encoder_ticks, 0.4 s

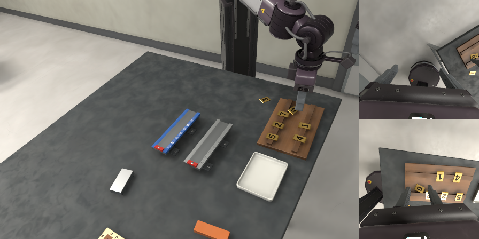R joints 38 -12 -22 38 -17 -77 -21, 575 0 55, 0 0 -100, 88 -48 0, 45. L joints 10 -5 11 94 -29 -105 30, 494 230 148, 0 0 -100, 19 -98 0, 110. Torso joints 884. Camera 1165 -338 603, -74 -2 -68, 10 98 -14
2476,1910,1802,2483,1859,1175,1813,45,2165,1986,2169,3120,1716,856,2389,110,884

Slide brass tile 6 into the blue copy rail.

2479,1910,1801,2473,1860,1183,1811,45,2165,1987,2167,3117,1717,859,2391,110,885
